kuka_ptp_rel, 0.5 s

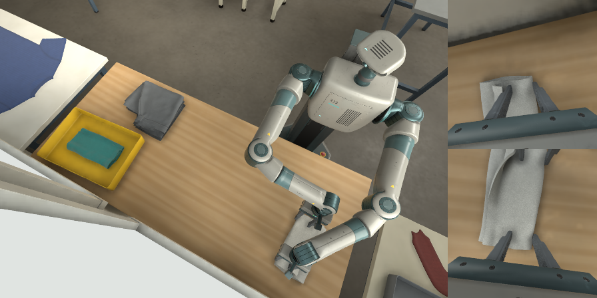R joints 89 9 -96 94 77 -83 94, 612 57 821, 19 -1 -98, -12 -99 -2, 57. L joints 88 3 -95 45 84 -76 36, 826 29 821, 20 -1 -98, -12 -99 -2, 57. Torso joints 610. Base. Camera 879 -266 1986, -35 -15 -92, -42 91 1

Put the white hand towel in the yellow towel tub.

R: PTP_REL {A1 -0.14, A2 0.35, A3 0.04, A4 0.50, A5 -0.44, A6 0.41, A7 0.32}
R: GRIP(46.6)
L: PTP_REL {A1 -0.04, A2 0.22, A3 0.10, A4 0.33, A5 -0.07, A6 0.31, A7 0.09}
L: GRIP(46.5)
